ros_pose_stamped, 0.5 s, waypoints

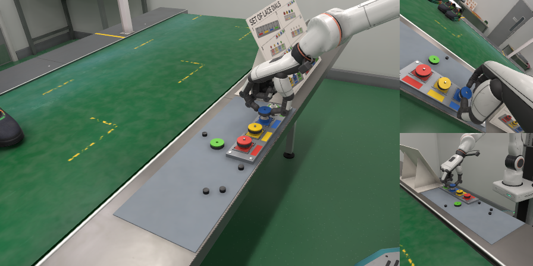R 632 72 39, 4 0 -100, 99 16 4, 19, tips 24 38 155, 24 94 157, 9 62 100, -14 58 89, -30 57 80. Camera 183 839 551, 57 -61 -55, -76 -65 -6
pose: {position: {x: 0.6319, y: 0.0715, z: 0.0394}, orientation: {x: 0.649, y: 0.760, z: 0.013, w: 0.014}}
gripper: {position: 0.0188}
thumb: {thumb_x: 0.0244, thumb_y: 0.0378, thumb_z: 0.1547}
index: {index_x: 0.0242, index_y: 0.0942, index_z: 0.1568}
middle: {middle_x: 0.0093, middle_y: 0.0615, middle_z: 0.0999}
ring: {ring_x: -0.0144, ring_y: 0.0580, ring_z: 0.0889}
little: {little_x: -0.0301, little_y: 0.0569, little_z: 0.0803}

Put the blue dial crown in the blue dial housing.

pose: {position: {x: 0.6319, y: 0.0710, z: 0.0262}, orientation: {x: 0.649, y: 0.760, z: 0.013, w: 0.014}}
gripper: {position: 0.0170}
thumb: {thumb_x: 0.0245, thumb_y: 0.0393, thumb_z: 0.1544}
index: {index_x: 0.0244, index_y: 0.0929, index_z: 0.1564}
middle: {middle_x: 0.0093, middle_y: 0.0615, middle_z: 0.1006}
ring: {ring_x: -0.0147, ring_y: 0.0583, ring_z: 0.0887}
little: {little_x: -0.0294, little_y: 0.0569, little_z: 0.0802}
